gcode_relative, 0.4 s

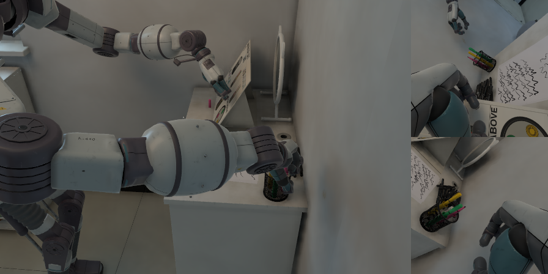R 867 -346 208, 43 -2 -90, 38 91 16, 10, tips 24 36 133, 26 80 135, 9 54 93. L 732 204 165, 43 -3 -90, -29 94 -17, 11, tips 24 -36 133, 26 -81 135, 8 -54 92. Base. Camera 612 -1067 864, 3 82 -57, 100 -5 -2

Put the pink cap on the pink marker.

T1 G91 G1 X0.0 Y0.0 Z0.0 A0.0 B0.0 C0.0 S10.1
T2 G91 G1 X-29.2 Y79.8 Z-37.9 A0.1 B0.1 C8.9 S11.4
